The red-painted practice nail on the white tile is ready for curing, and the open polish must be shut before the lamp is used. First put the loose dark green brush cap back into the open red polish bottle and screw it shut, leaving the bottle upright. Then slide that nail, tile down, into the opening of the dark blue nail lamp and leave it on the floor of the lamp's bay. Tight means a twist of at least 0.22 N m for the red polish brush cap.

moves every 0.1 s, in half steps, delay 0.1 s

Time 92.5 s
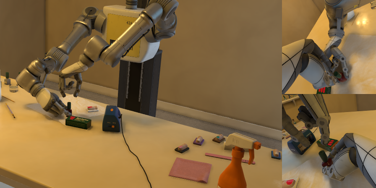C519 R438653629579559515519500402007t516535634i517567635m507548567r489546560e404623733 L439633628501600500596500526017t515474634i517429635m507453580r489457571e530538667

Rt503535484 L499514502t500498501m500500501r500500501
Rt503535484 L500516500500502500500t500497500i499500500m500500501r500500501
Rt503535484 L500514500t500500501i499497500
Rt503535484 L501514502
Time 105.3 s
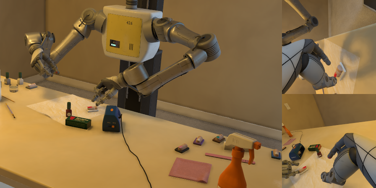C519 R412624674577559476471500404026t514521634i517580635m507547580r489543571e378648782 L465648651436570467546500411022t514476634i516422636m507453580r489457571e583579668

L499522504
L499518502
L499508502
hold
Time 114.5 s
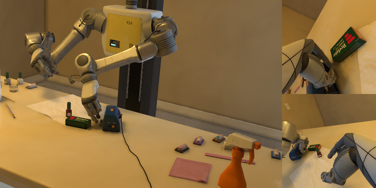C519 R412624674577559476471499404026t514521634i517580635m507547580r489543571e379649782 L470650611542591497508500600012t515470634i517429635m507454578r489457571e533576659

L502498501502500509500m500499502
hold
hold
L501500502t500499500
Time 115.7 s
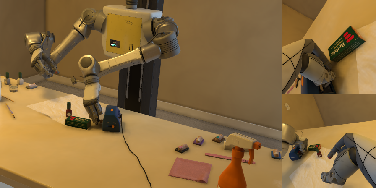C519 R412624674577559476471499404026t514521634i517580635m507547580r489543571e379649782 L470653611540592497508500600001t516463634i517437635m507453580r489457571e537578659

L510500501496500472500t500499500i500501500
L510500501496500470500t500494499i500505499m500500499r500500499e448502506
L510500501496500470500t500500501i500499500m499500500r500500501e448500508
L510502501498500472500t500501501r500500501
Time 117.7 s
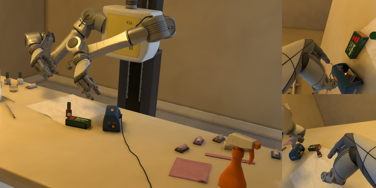C519 R412624674577559476471499404026t514521634i517580635m507547580r489543571e379649782 L465627618566572481527500596031t513482634i516416635m506453580r489457571e524563662

hold
hold
hold
hold
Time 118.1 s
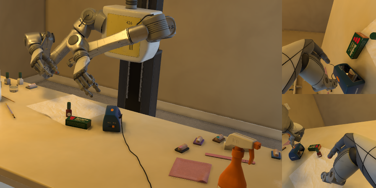C519 R412624674577559476471499404026t514521634i517580635m507547580r489543571e379649782 L465625619566572480529500596031t513482634i516416635m506453580r489457571e524561662

hold
hold
hold
hold
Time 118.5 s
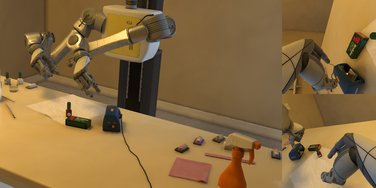C519 R412624674577559476471499404026t514521634i517580635m507547580r489543571e379649782 L465625619566572480529500596031t513482634i516416635m506453580r489457571e524561662

hold
hold
hold
hold
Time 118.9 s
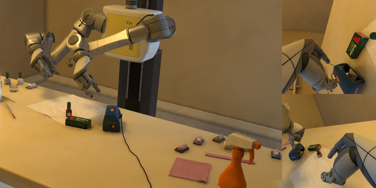C519 R412624674577559476471499404026t514521634i517580635m507547580r489543571e379649782 L465625619566572480529500596031t513482634i516416635m506453580r489457571e524561662

hold
hold
hold
hold
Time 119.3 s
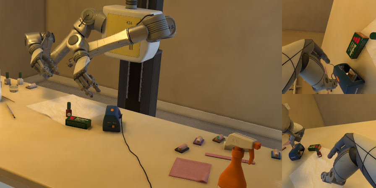C519 R412624674577559476471499404026t514521634i517580635m507547580r489543571e379649782 L465625619566572480529500596031t513482634i516416635m506453580r489457571e524561662

hold
hold
hold
hold
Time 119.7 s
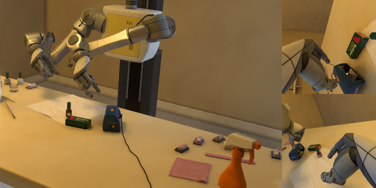C519 R412624674577559476471499404026t514521634i517580635m507547580r489543571e379649782 L465625619566572480529500596031t513482634i516416635m506453580r489457571e524561662

done
